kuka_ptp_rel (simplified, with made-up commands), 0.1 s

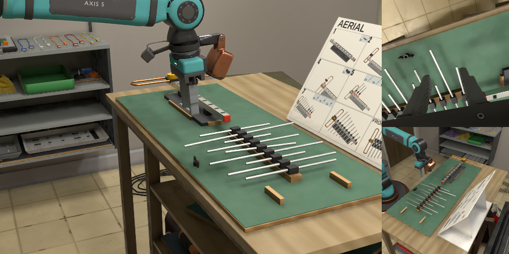R joints 4 -4 103 0 77 2, 629 -41 123, 7 0 -100, 11 99 1, 45. Base. Camera 145 -1099 502, 39 85 -35, 91 -42 -3

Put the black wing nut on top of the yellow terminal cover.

PTP_REL {A1 1.48, A2 0.01, A3 0.62, A4 -0.01, A5 -0.07, A6 -0.78}
